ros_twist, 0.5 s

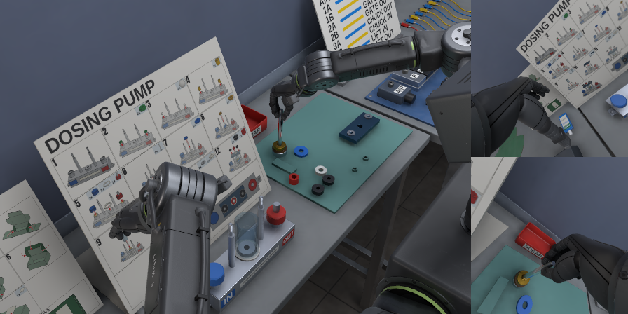R 609 -291 134, 4 -1 -100, 99 -15 4, 4, tips 12 31 104, 20 46 104, 5 49 106, -8 36 47, -18 35 43. L 438 277 302, 0 0 -100, -100 0 0, 81, tips 13 10 103, 18 -89 104, 3 -90 105, -11 -90 102, -24 -88 86. Base. Camera -7 587 934, 50 -56 -66, -76 -65 -2

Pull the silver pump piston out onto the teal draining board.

right_twist: {linear: {x: 0.000, y: 0.001, z: -0.004}, angular: {x: 0.00, y: 0.00, z: 0.00}}
right_gripper: {position: 0.006}
right_thumb: {thumb_x: -0.001, thumb_y: -0.023, thumb_z: 0.008}
right_index: {index_x: 0.002, index_y: 0.010, index_z: 0.003}
right_middle: {middle_x: 0.000, middle_y: 0.017, middle_z: 0.005}
right_ring: {ring_x: 0.000, ring_y: 0.000, ring_z: 0.000}
right_little: {little_x: 0.000, little_y: 0.000, little_z: 0.000}
left_twist: {linear: {x: 0.000, y: 0.000, z: 0.000}, angular: {x: 0.00, y: 0.00, z: 0.00}}
left_gripper: {position: 0.081}
left_thumb: {thumb_x: 0.000, thumb_y: 0.000, thumb_z: 0.000}
left_index: {index_x: 0.000, index_y: 0.000, index_z: 0.000}
left_middle: {middle_x: 0.000, middle_y: 0.000, middle_z: 0.000}
left_ring: {ring_x: 0.000, ring_y: 0.000, ring_z: 0.000}
left_little: {little_x: 0.000, little_y: 0.000, little_z: 0.000}
cmd_vel: {linear: {x: 0.000, y: 0.000}, angular: {z: 0.000}}
